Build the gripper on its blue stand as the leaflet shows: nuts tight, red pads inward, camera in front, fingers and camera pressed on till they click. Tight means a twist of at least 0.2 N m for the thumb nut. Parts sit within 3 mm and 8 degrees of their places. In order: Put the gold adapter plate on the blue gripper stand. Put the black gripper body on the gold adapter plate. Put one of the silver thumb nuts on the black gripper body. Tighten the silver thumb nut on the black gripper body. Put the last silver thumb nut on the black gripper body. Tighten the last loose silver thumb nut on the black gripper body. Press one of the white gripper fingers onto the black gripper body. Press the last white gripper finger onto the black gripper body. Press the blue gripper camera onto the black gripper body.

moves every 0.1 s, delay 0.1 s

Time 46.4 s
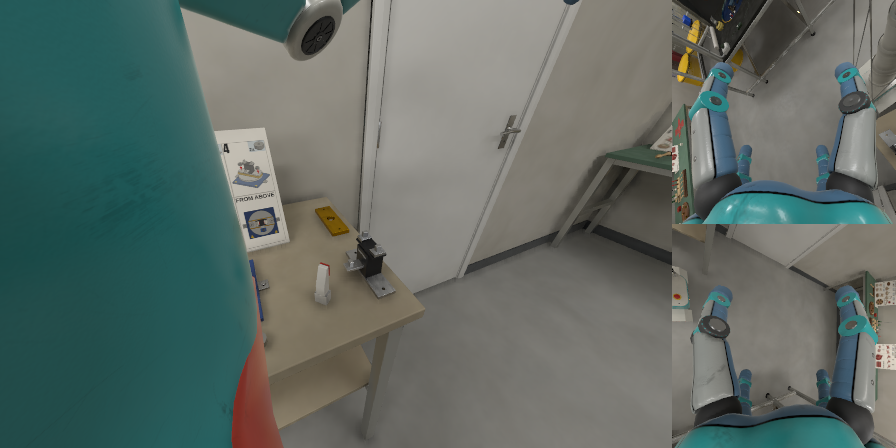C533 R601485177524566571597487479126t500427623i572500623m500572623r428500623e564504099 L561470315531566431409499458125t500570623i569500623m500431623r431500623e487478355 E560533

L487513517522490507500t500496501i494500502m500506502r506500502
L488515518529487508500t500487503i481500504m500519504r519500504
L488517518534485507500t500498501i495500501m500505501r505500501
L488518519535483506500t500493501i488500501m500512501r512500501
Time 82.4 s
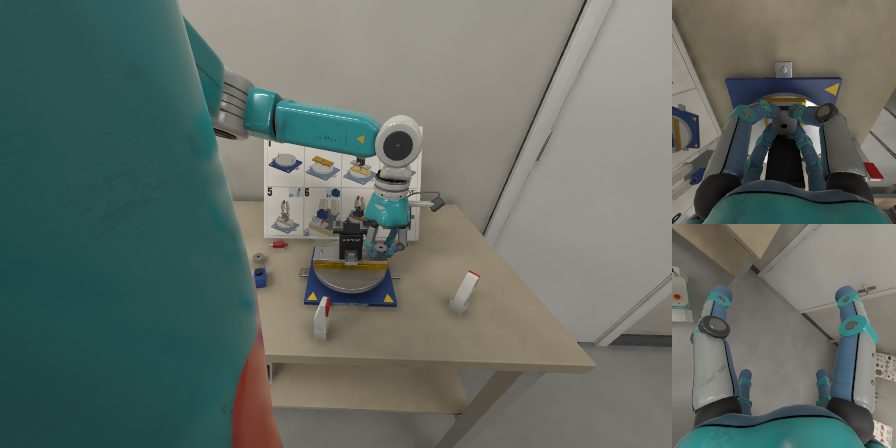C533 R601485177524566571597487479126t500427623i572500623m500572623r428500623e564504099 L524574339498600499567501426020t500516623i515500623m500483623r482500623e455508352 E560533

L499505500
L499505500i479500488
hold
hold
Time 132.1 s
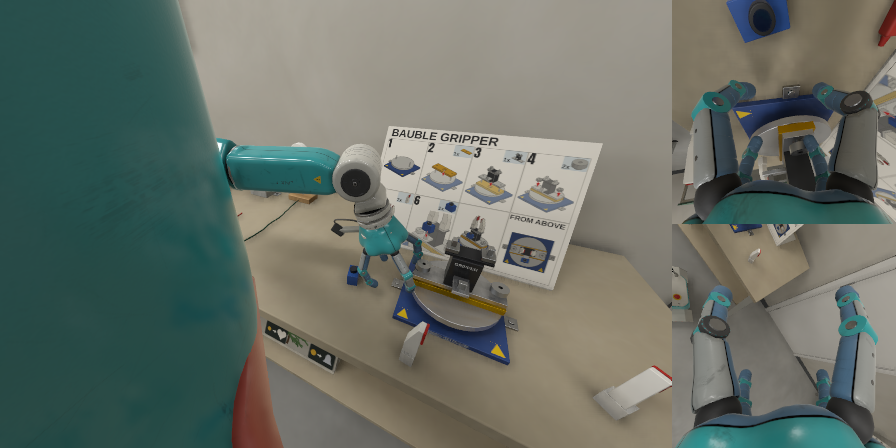C533 R601485178524566571597487479126t500427623i572500623m500572623r428500623e564504099 L530579328538593498474512596082t500548623i547500623m500452624r454500623e439525338 E560533

L508499484
L503498477
L498498472
L490498479r508500501
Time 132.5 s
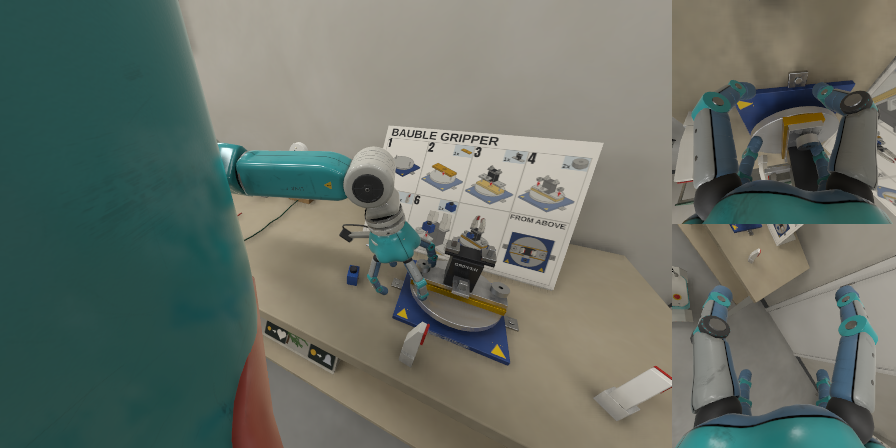C533 R601485178524567571597487479126t500427623i572500623m500572623r428500623e564504099 L532579320538593498473513596082t500548623i547500623m500452624r444500623e441528336 E560533

L485499490r511500501
L486500506r508500500
L490500516
L496499523r501500500
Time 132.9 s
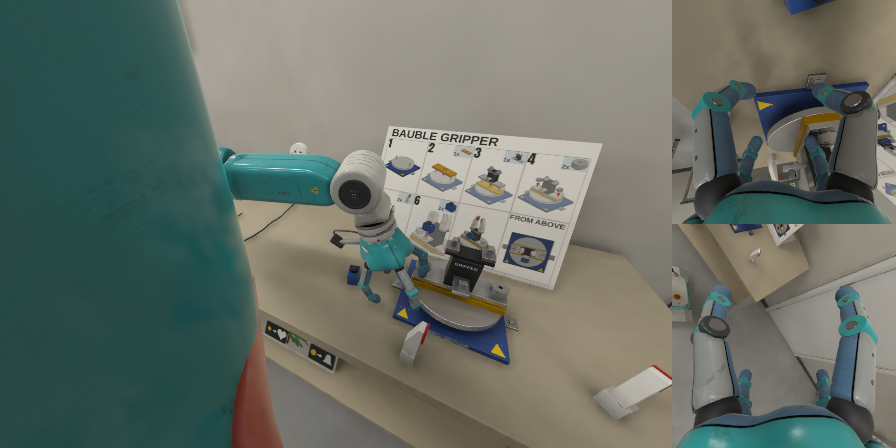C533 R601485177524566571597487479126t500427623i572500623m500572623r428500623e564504099 L528579321538593498475512596082t500547623i547500623m500452624r457500623e437526337 E560533

L503500526r496500500
L510500520r492500501
L514499509r491500501
L512499494r496500500
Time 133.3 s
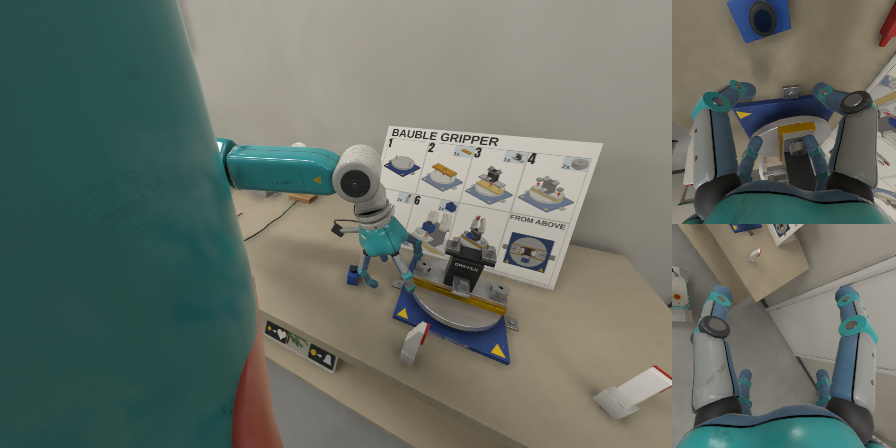C533 R601485178524566571597487479126t500427623i572500623m500572623r428500623e564504099 L530579328538593498474512596082t500548623i547500623m500452624r453500624e439525338 E560533

L509499484
L503498476
L498498471r504500500e502507494
L490499478r509500500
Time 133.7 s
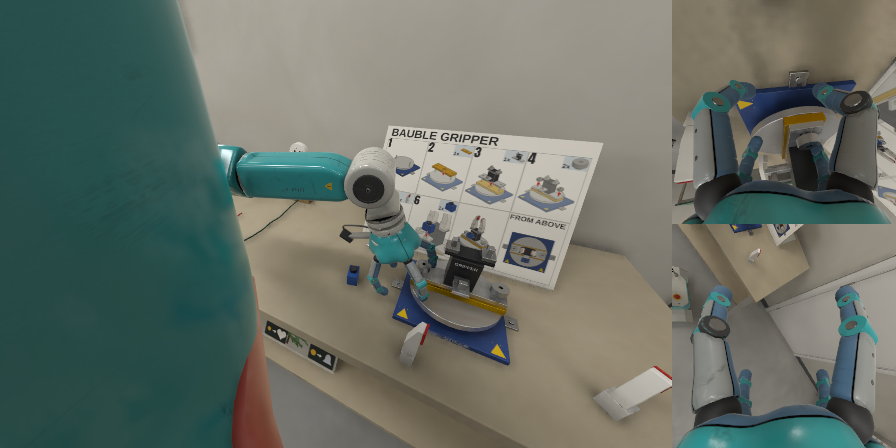C533 R601485178524567571597487479126t500427623i572500623m500572623r428500623e564504099 L533579320538593498474513596082t500548623i547500623m500452624r445500623e442528336 E560533

L485499491r510500500
L486499506r504500500
L491499518r501500500
L497499525r499500500
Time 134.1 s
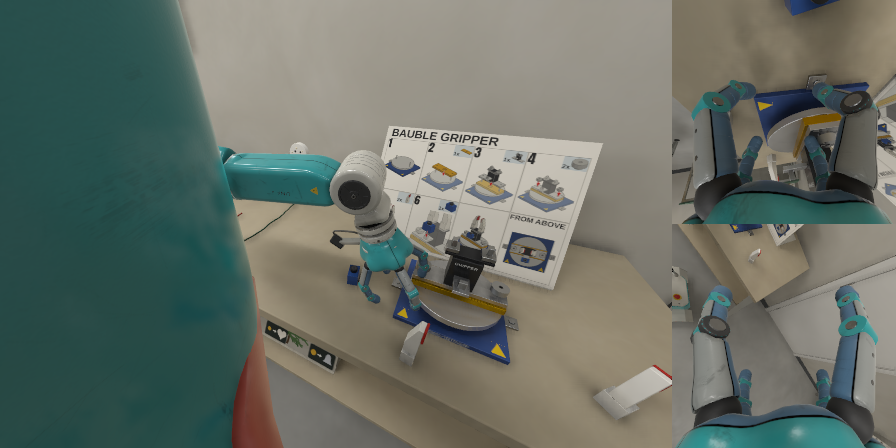C533 R601485177524566571597487479126t500427623i572500623m500572623r428500623e564504099 L528579320538592498475513596082t500548623i547500623m500452624r457500623e437526337 E560533

L502500529r495500500
L509500521r491500501
L514499509r491500501
L513499493r498500500
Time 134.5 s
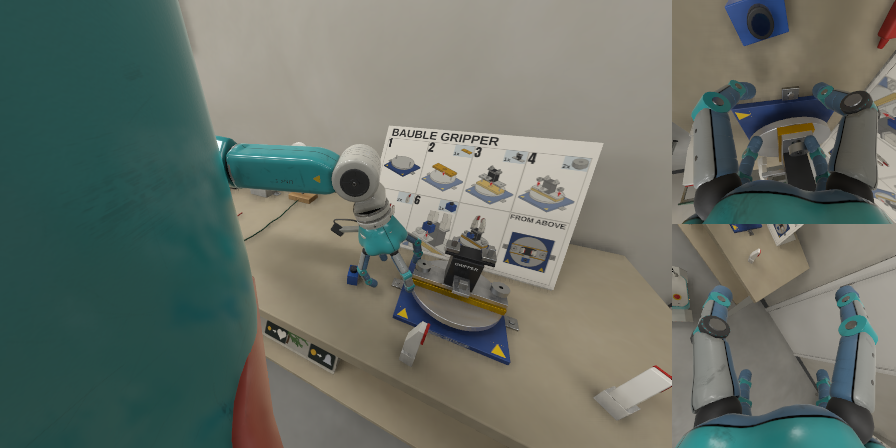C533 R601485178524566571597487479126t500427623i572500623m500572623r428500623e564503099 L530579328538593498474513596082t500548623i547500623m500452624r452500624e438524339 E560533

L509499482
L503499476
L498499472r504500500
L490498478r509500500e494502495
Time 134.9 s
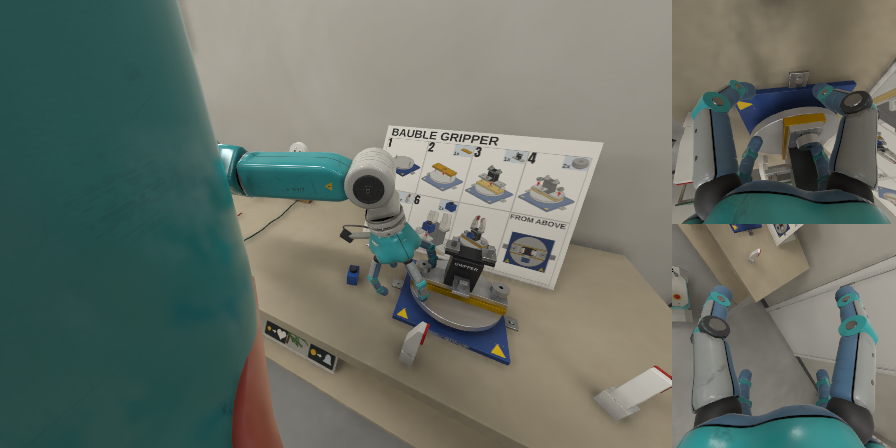C533 R601485178524567571597487479126t500427623i572500623m500572623r428500623e564503099 L533579320538593498474513596082t500548623i547500623m500452624r445500623e442528336 E560533

L485498490r511500500
L486499506r504500500
L490500517r501500500
L496499524r498500500
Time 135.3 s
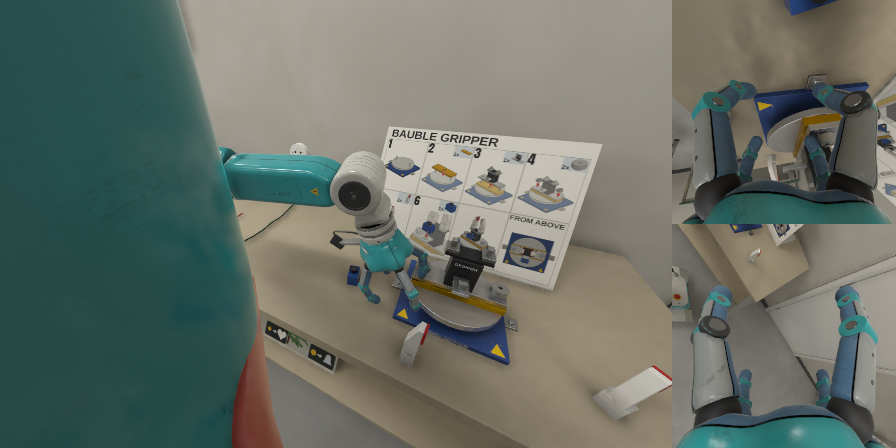C533 R601485177524566571597487479126t500427623i572500623m500572623r428500623e564504100 L527579321538592498475513596082t500548623i547500623m500452624r458500623e437526337 E560533

L502500528
L510501523r492500501
L514500510r491500501
L514498493
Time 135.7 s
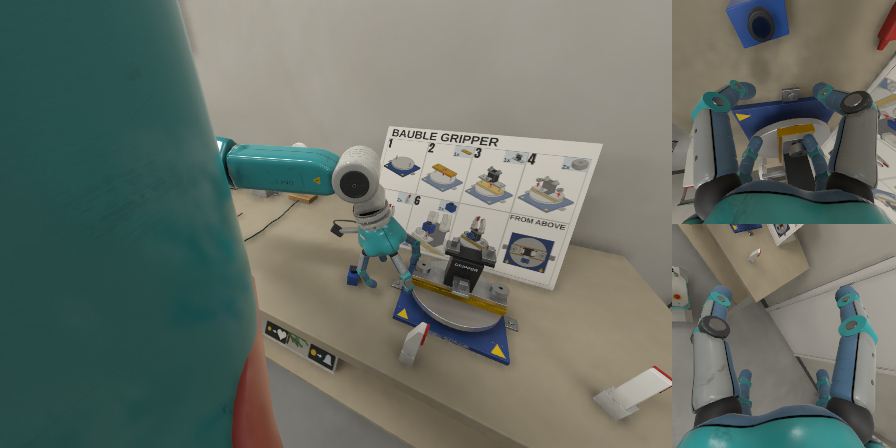C533 R601485178524566571597487479126t500427623i572500623m500572623r428500623e564504099 L530579329538593499474512596082t500548623i547500623m500452624r461500622e438524339 E560533

L512499480r487500501
L510500469r483500501
L506501463r479500502
L502501464r476500502e503507494
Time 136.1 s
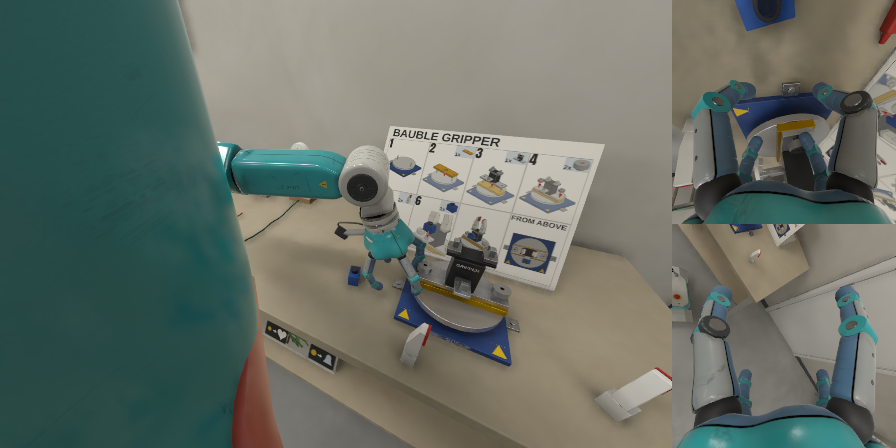C533 R601485178524567570597486479126t500427623i572500623m500572623r428500623e565504098 L530579325537593504467510594082t500548623i547500623m500452624r460500621e440527335 E560533

L502498497500500500500t500499500i499500500m500502500r478500502
L505497498501501500500r481500501
Lr483500500
Lr494500500
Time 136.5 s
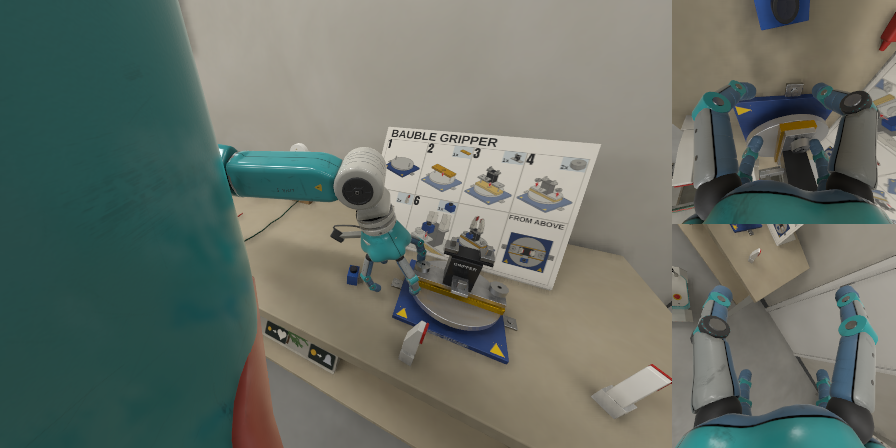C533 R601485177524566571597487479126t500427623i572500623m500572623r428500623e564504100 L530579326537593505465509593080t500547623i547500623m500453624r440500623e438527337 E560533

Lr501500500
Lr508500501
Lr513500500
Lr515500500
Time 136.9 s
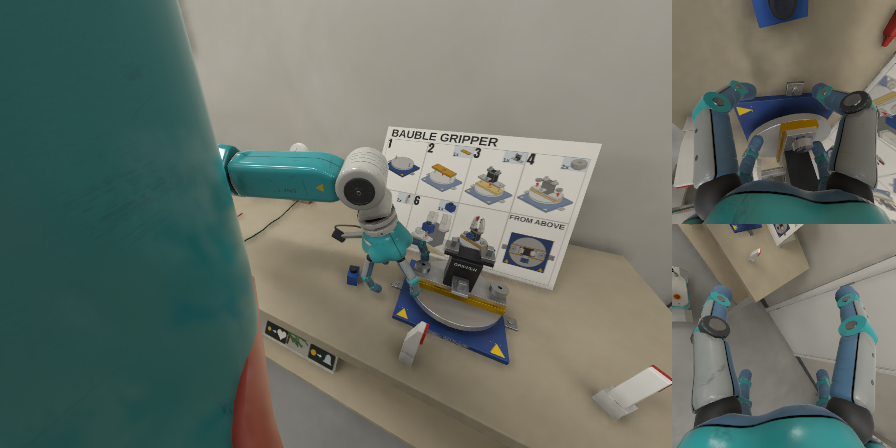C533 R601485177524566571597487479126t500427623i572500623m500572623r428500623e564504099 L530579326537593504467509594080t500547623i546500623m500453624r441500623e439527337 E560533

L498498499r516500500
L497489498r516500500
L499480497r517500500
L510482495498505500500r516500499
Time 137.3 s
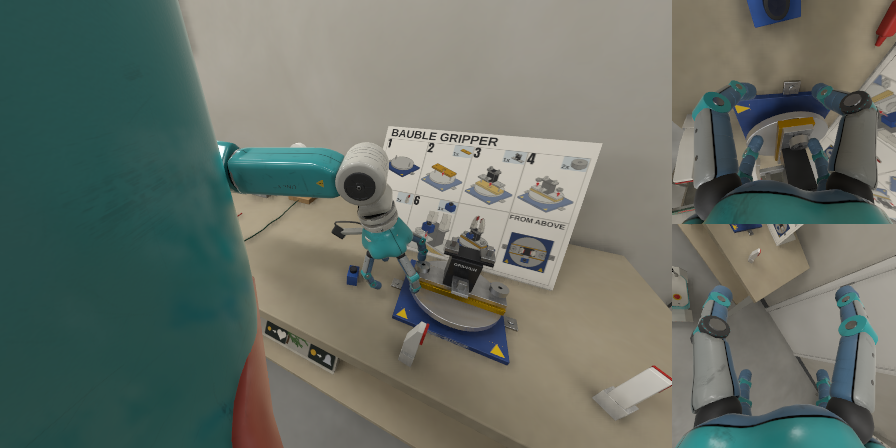C533 R601485178524566571597487479126t500427623i572500623m500572623r428500623e564504099 L530575325537593504467509594080t500547623i546500623m500453624r454500623e439526338 E560533

L521491497497508500500r505500500
L519499499498507500500r496500500
L508503500r493500501
L500509500
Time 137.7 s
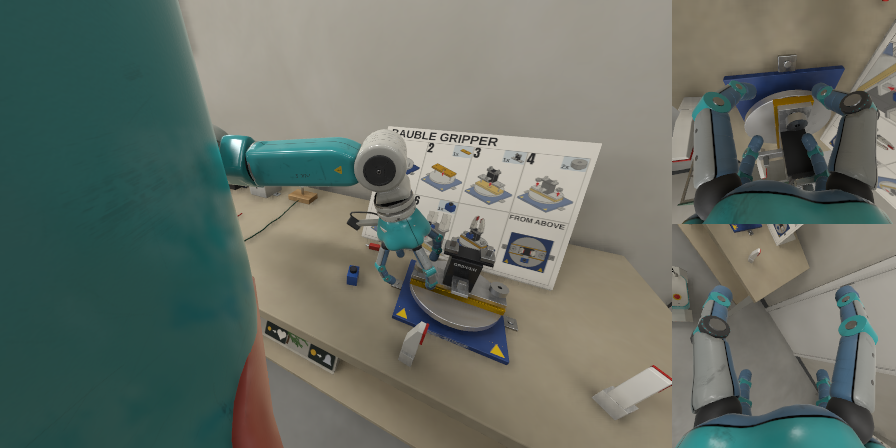C533 R601485178524566571597487479126t500427623i572500623m500572623r428500623e564504099 L536574324537593498475512596080t500547623i546500623m500453624r457500623e445525339 E560533

L498513500r497500500
L499510500
L500503500
hold
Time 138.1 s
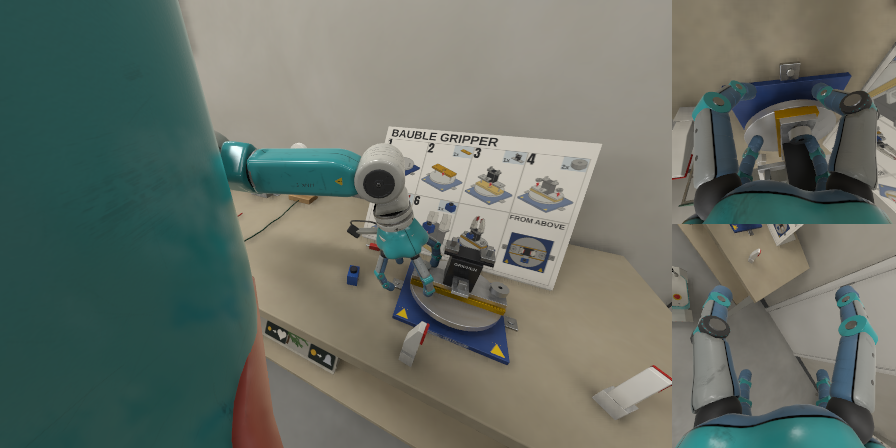C533 R601485178524566571597487479126t500427623i572500623m500572623r428500623e564504099 L536578325537593498475512596080t500547623i546500623m500453624r454500623e445527338 E560533

hold
hold
hold
L492501487
L484502476
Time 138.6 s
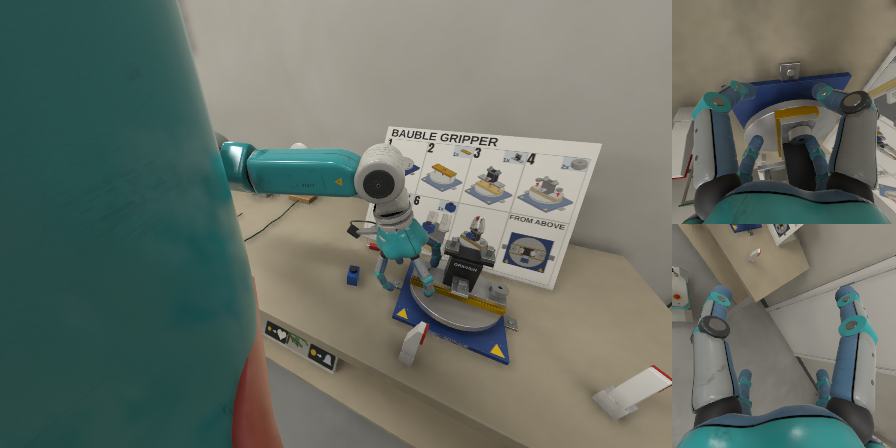C533 R601485178524566571597487479126t500427623i572500623m500572623r428500623e564504099 L535578323537593498475512596080t500547623i546500623m500453624r453500623e444527337 E560533

L482501479
L483500491r504500500
L487499506r501500500
L491499517
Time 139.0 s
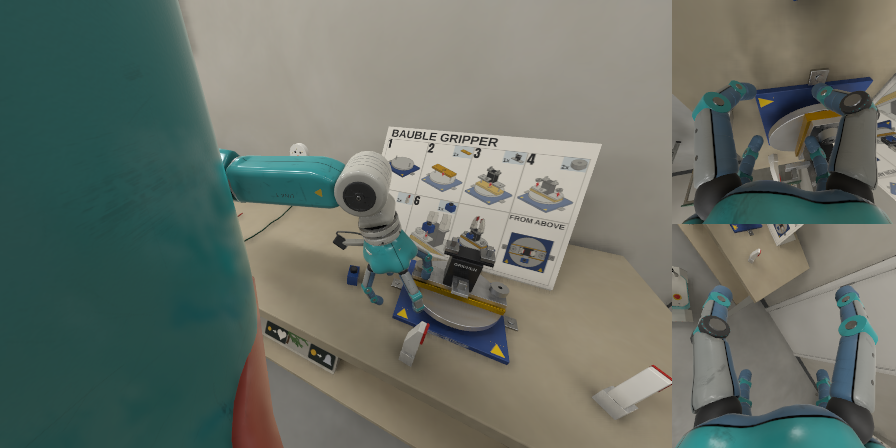C533 R601485177524566571597487479126t500427623i572500623m500572623r428500623e564504099 L528579319537593499475512596080t500547623i546500623m500453624r453500623e438528336 E560533

L496499524
L501500529
L509500523r494500501
L514500509r494500501
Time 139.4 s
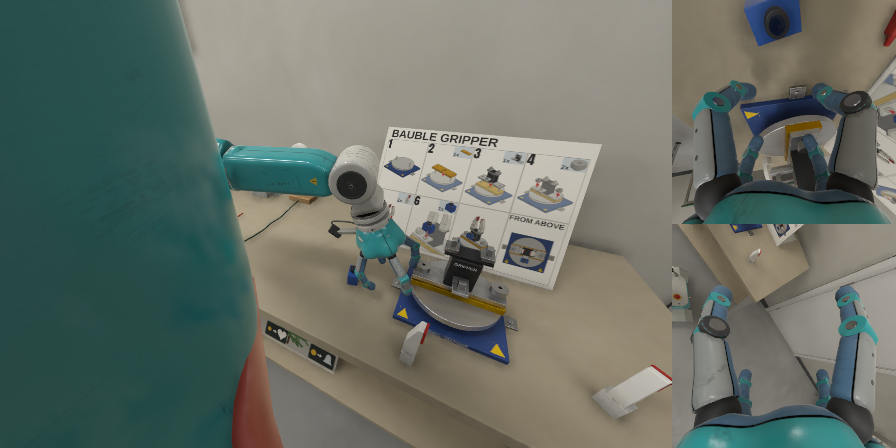C533 R601485177524566571597487479126t500427623i572500623m500572623r428500623e564504099 L529579328537593498475512596080t500547623i546500623m500453624r455500623e438524339 E560533

L513499493r498500500
L509498482
L503498474
L498499469r504500500
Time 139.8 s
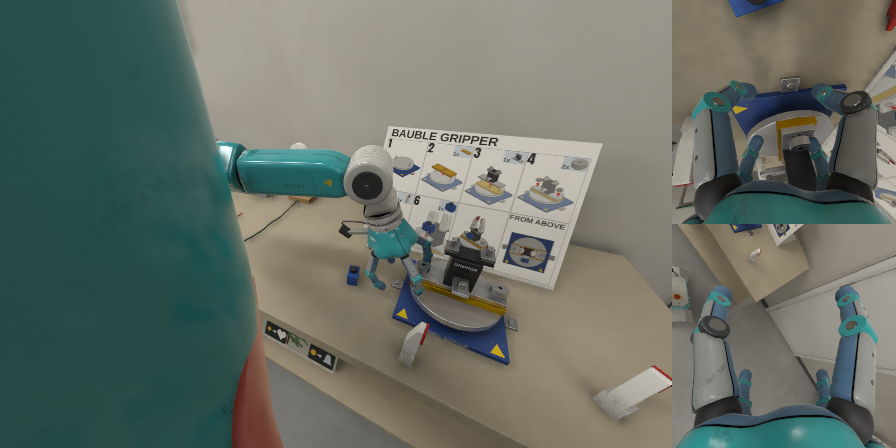C533 R601485178524567571597487479126t500427623i572500623m500572623r428500623e564504099 L533579324537593499473511596080t500547623i546500623m500453624r445500623e442527336 E560533

L491498473r510500500
L485498489r512500500e489497500
L486499506r504500500
L490500518r501500500
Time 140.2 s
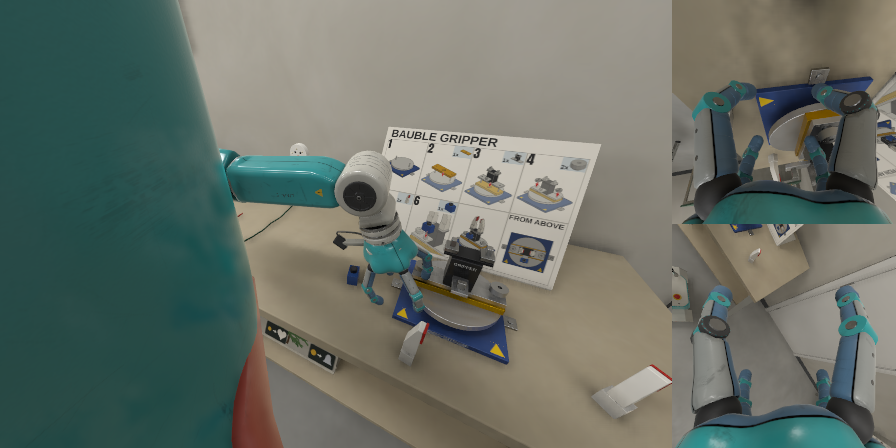C533 R601485177524566571597487479126t500427623i572500623m500572623r428500623e564504099 L528579319537593498475512596080t500547623i546500623m500454624r456500623e439527336 E560533

L496499524r498500500
L502499527
L509500522r493500501
L514499509r493500501
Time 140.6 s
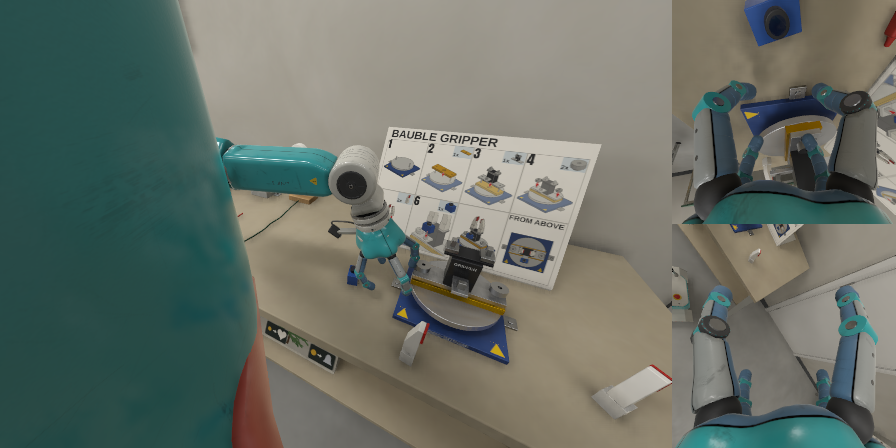C533 R601485177524566571597487479126t500427623i572500623m500572623r428500623e564504099 L529579328537593498475512596080t500547623i546500623m500454624r455500623e438524339 E560533

L513498493r498500500
L509498481
L503499474
L500499466r501500500
